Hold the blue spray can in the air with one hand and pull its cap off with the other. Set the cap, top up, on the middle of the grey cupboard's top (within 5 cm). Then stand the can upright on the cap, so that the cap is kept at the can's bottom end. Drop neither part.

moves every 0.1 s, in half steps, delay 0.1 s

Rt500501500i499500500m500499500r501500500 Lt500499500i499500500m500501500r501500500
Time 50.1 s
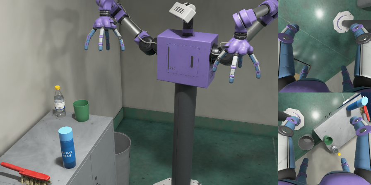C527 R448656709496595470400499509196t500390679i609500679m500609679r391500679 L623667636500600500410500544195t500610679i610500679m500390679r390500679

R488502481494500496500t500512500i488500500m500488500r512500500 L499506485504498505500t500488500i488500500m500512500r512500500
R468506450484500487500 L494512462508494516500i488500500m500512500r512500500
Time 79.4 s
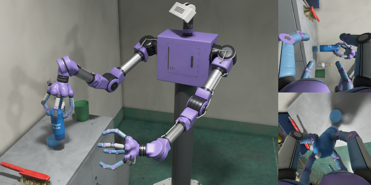C527 R384721631477594474597524500062t500459678i541500678m500541678r459500678 L454746584401500510493427432129t500575679i574500678m500426678r426499678

R445502547502514499500
R457510538502510499500
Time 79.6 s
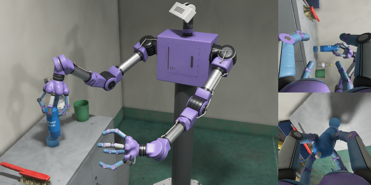C527 R377721637476594476597523494062t500459678i541500678m500541678r459500678 L454746584401500510493427432129t500575679i574500678m500426678r426499678

R473520525501508502500
R487526511501504502500
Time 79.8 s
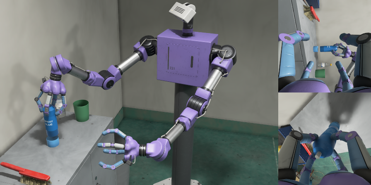C527 R375723639475594477597524493062t500459678i541500678m500541678r459500678 L454746584401500510493427432129t500575679i574500678m500426678r426499678

R499520503
R500508500
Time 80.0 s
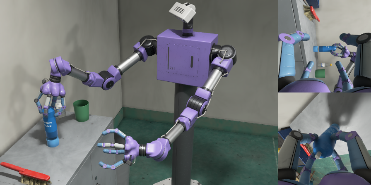C527 R374726640475594478597524492062t500459678i541500678m500541678r459500678 L454746584401500510493427432129t500575679i574500678m500426678r426499678

hold
hold
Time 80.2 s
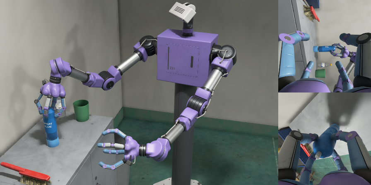C527 R374726640475594478597524492062t500459678i541500678m500541678r459500678 L454746584401500510493427432129t500575679i574500678m500426678r426499678

R502498499
hold
hold
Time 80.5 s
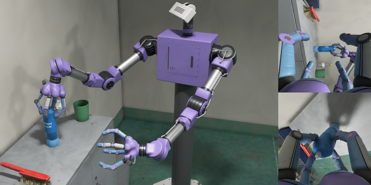C527 R374726640475594478597524492062t500459678i541500678m500541678r459500678 L454746584401500510493427432129t500575679i574500678m500426678r426499678

hold
R502498499
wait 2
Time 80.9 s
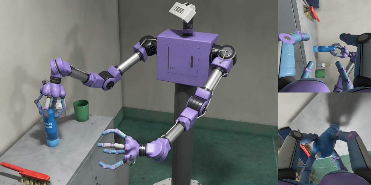C527 R374727639475594478597524492062t500459678i541500678m500541678r459500678 L454746584401500510493427432129t500575679i574500678m500426678r426499678

hold
R501500502497500499500
R500504500
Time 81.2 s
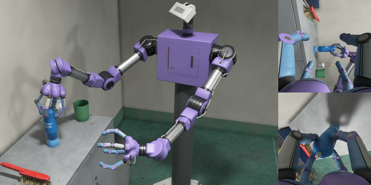C527 R375727639475594477597524492062t500459678i541500678m500541678r459500678 L454746584401500510493427432129t500575679i574500678m500426678r426499678

R500508500
R502510499
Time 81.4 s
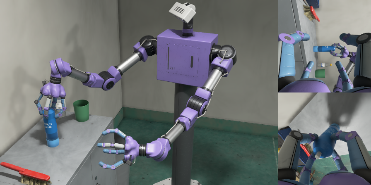C527 R374728639475594477597523492062t500459678i541500678m500541678r459500678 L454746584401500510493427432129t500575679i574500678m500426678r426499678

R502510499
R500508500
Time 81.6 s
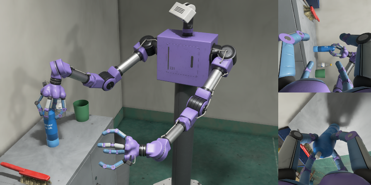C527 R375729639475594477597523492062t500459678i541500678m500541678r459500678 L454746584401500510493427432129t500575679i574500678m500426678r426499678

R500498500
hold
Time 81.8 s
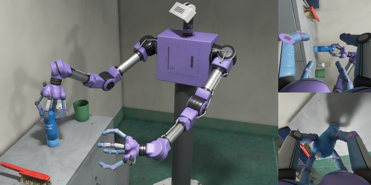C527 R375729639475594477597523492062t500459678i541500678m500541678r459500678 L454746584401500510493427432129t500575679i574500678m500426678r426499678

R500498500
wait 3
R500500500t500513495i480501492m502480492r518499493
Rt500506498i491501497m501491497r508499497
Rt500499500i501500500m500501500r499500500
Rt500497500i503500500m500503500r498500500
Rt500496500i504500500m500504500r496500500
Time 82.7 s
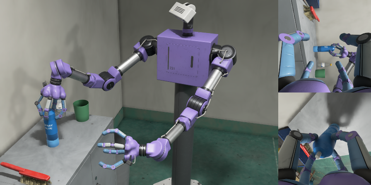C527 R375729639475594477597523492066t500457678i543500679m500543679r457500678 L454746584401500510493427432129t500575679i574500678m500426678r426499678

Rt500489500i511500500m500512500r489500500
hold
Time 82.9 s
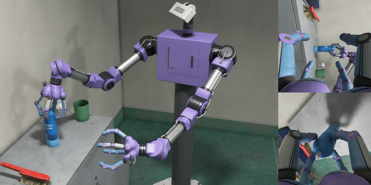C527 R375729639475594477597523492073t500453678i546500679m500546679r454500678 L454746584401500510493427432129t500575679i574500678m500426678r426499678

Rm500508500
R500500500
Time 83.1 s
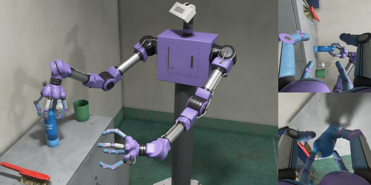C527 R375729639475594477597523492087t500447678i553500679m500553679r447500678 L454746584401500510493427432129t500575679i574500678m500426678r426499678

R500486500t500487501i513500500m500513500r487500501
R503466501t500479501i521500500m500521500r479500501
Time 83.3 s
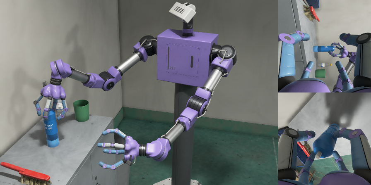C527 R374728639475594477597523492093t500444679i556500679m500556679r445500678 L454746584401500510493427432129t500575679i574500678m500426678r426499678

R506444504498500501500
R507430508
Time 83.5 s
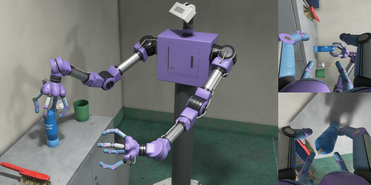C527 R375722640475594476597524492123t500428679i570500679m500571679r430500679 L454746584401500510493427432129t500575679i574500678m500426678r426499678

R511420513497498503500
R517418517494498507500
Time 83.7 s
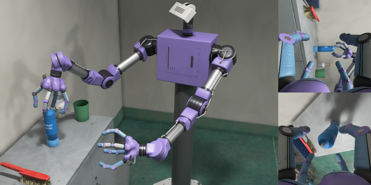C527 R376714641474593475597525492129t500426679i574500679m500574679r426500679 L454746584401500510493427432129t500575679i574500678m500426678r426499678

R519422521493498509500
R521430520493498509500r499500500
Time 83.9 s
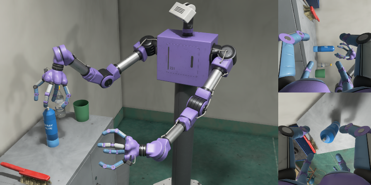C527 R378705643471591472596528492129t500426679i574500679m500574679r426500679 L454746584401500510493427432129t500575679i574500678m500426678r426499678

R520440518493498509500
R517452517494498507500
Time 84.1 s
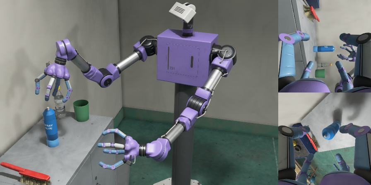C527 R381698645467589469595532492129t500426679i574500679m500574679r426500679 L454746584401500511493427432129t500575679i574500678m500426678r426499678

R511470511497500503500
hold
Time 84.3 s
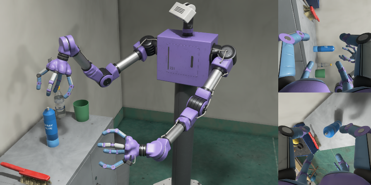C527 R382694646466588467594533492129t500426679i574500679m500574679r426500679 L454746584401500510493427432129t500575679i574500678m500426678r426499678

R500498500
hold
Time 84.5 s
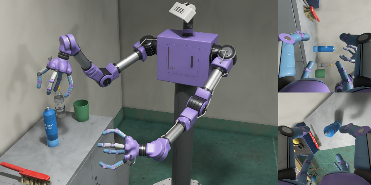C527 R382694646466588467594533492129t500426679i574500679m500574679r426500679 L454746584401500510493427432129t500575679i574500678m500426678r426499678

hold
hold
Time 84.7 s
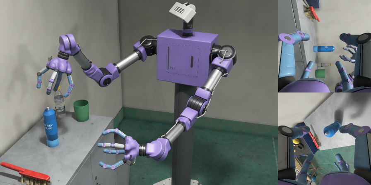C527 R382694646466588467594533492129t500426679i574500679m500574679r426500679 L454746584401500510493427432129t500575679i574500678m500426678r426499678

hold
hold
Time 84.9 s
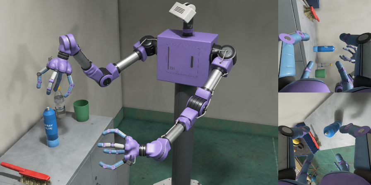C527 R382694646466588468594533492129t500426679i574500679m500574679r426500679 L454746584401500510493427432129t500575679i574500678m500426678r426499678

hold
hold
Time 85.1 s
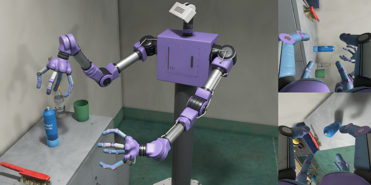C527 R382694646466588468594533492129t500426679i574500679m500574679r426500679 L454746584401500510493427432129t500575679i574500678m500426678r426499678

hold
hold
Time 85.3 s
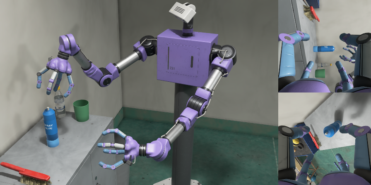C527 R382694646466588468594533492129t500426679i574500679m500574679r426500679 L454746584401500510493427432129t500575679i574500678m500426678r426499678

done
